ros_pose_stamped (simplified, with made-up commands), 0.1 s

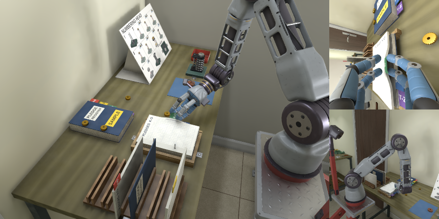R 679 -123 80, 56 68 -47, -3 -55 -83, 11, tips 18 -13 145, 18 14 146, -18 15 145, -18 -12 145. Base. Camera 548 630 747, 18 -74 -65, -96 -27 5
pose: {position: {x: 0.6787, y: -0.1228, z: 0.0802}, orientation: {x: -0.844, y: 0.151, z: -0.250, w: 0.449}}
gripper: {position: 0.0110}
thumb: {thumb_x: 0.0183, thumb_y: -0.0134, thumb_z: 0.1452}
index: {index_x: 0.0184, index_y: 0.0136, index_z: 0.1457}
middle: {middle_x: -0.0184, middle_y: 0.0147, middle_z: 0.1453}
ring: {ring_x: -0.0184, ring_y: -0.0123, ring_z: 0.1454}
base: {forward: 0.0000, left: 0.0000, turn_left: 0.000}

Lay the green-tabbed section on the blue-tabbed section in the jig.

pose: {position: {x: 0.6763, y: -0.1278, z: 0.1042}, orientation: {x: -0.848, y: 0.125, z: -0.253, w: 0.449}}
gripper: {position: 0.0100}
thumb: {thumb_x: 0.0183, thumb_y: -0.0132, thumb_z: 0.1458}
index: {index_x: 0.0184, index_y: 0.0134, index_z: 0.1460}
middle: {middle_x: -0.0184, middle_y: 0.0137, middle_z: 0.1453}
ring: {ring_x: -0.0184, ring_y: -0.0128, ring_z: 0.1454}
base: {forward: 0.0000, left: 0.0002, turn_left: 0.000}
